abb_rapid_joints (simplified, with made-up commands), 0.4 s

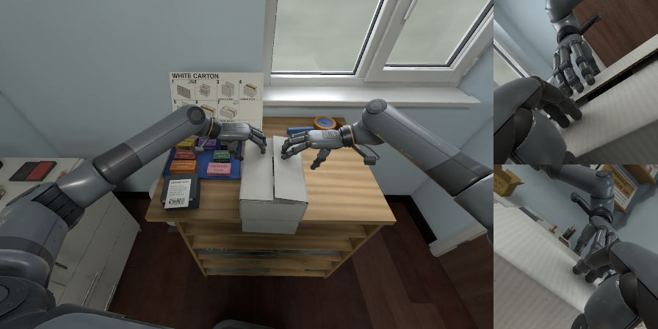R joints 54 49 -49 77 130 -64 -76, 601 -82 190, -1 44 -90, -5 90 44, 96, tips 17 -8 123, 29 103 124, 6 105 124, -18 103 121. L joints 38 49 -36 97 101 -49 -45, 605 77 193, 12 -39 -91, -28 87 -41, 62, tips 17 -8 123, 27 -86 125, 6 -87 125, -16 -86 121. Torso joints 767. Base. Camera 126 13 671, 66 11 -74, 16 -99 0
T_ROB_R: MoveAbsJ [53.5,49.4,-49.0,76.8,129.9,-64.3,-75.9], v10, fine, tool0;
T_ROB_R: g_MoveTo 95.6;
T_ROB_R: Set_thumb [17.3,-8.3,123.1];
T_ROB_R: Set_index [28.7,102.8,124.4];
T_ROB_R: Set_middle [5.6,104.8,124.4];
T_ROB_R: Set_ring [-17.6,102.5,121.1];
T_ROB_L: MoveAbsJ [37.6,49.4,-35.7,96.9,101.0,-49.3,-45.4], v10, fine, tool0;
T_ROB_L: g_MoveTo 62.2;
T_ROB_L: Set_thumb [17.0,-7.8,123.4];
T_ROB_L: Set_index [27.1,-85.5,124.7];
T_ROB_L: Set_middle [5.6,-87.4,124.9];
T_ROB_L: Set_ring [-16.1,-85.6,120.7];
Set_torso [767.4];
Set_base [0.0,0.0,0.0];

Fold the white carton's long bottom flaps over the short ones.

T_ROB_R: MoveAbsJ [54.8,54.9,-45.9,80.0,131.2,-67.5,-71.4], v150, fine, tool0;
T_ROB_R: g_MoveTo 63.0;
T_ROB_R: Set_thumb [16.4,10.3,124.0];
T_ROB_R: Set_index [27.0,84.7,125.1];
T_ROB_R: Set_middle [5.6,88.7,124.7];
T_ROB_R: Set_ring [-16.0,83.9,121.1];
T_ROB_L: MoveAbsJ [37.7,54.9,-30.9,101.2,104.2,-53.2,-42.4], v150, fine, tool0;
T_ROB_L: g_MoveTo 96.0;
T_ROB_L: Set_thumb [17.0,8.8,123.4];
T_ROB_L: Set_index [28.3,-102.7,124.8];
T_ROB_L: Set_middle [5.6,-108.4,124.8];
T_ROB_L: Set_ring [-17.2,-102.8,120.8];
